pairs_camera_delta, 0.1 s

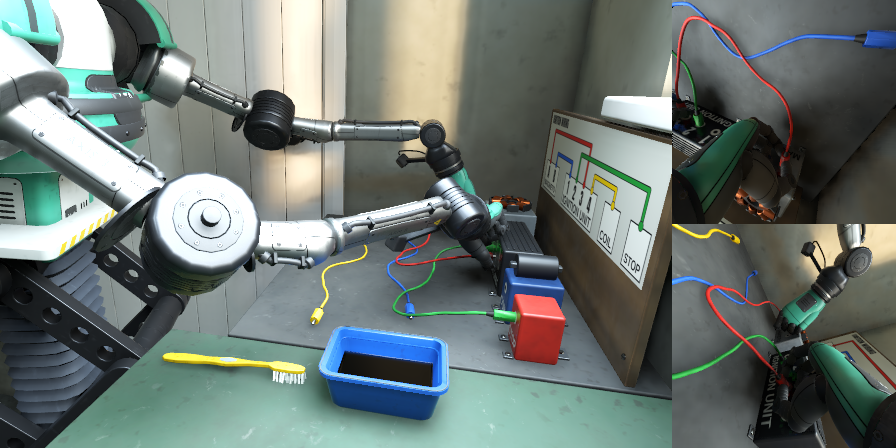R 263 59 747, 56 70 44, 12 -59 80, 2, tips 19 35 105, 22 58 108, 7 45 62, -10 43 55, -22 42 51. L 308 -9 947, 76 38 53, 21 -91 35, 2, tips 19 -34 107, 18 -57 107, 7 -45 63, -10 -43 56, -22 -42 51. Base. Camera 329, 1 -95 -32

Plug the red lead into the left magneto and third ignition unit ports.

R: position x=-3 y=+0 z=+3 rotation rx=+0.0 ry=+0.2 rz=+0.2 grip=+3 thumb thumb_x=-1 thumb_y=-1 thumb_z=+0 index index_x=-3 index_y=+2 index_z=+0 middle middle_x=+0 middle_y=+0 middle_z=+0 ring ring_x=-1 ring_y=+0 ring_z=+0 little little_x=+1 little_y=-1 little_z=+1 | L: position x=-1 y=+1 z=+2 rotation rx=-0.2 ry=+0.1 rz=-0.3 grip=+2 thumb thumb_x=+0 thumb_y=+1 thumb_z=+0 index index_x=+0 index_y=-1 index_z=+0 middle middle_x=+0 middle_y=+0 middle_z=-1 ring ring_x=+0 ring_y=+0 ring_z=+0 little little_x=+0 little_y=+0 little_z=+0 | base forward=+0 left=+0 turn_left=+0.0
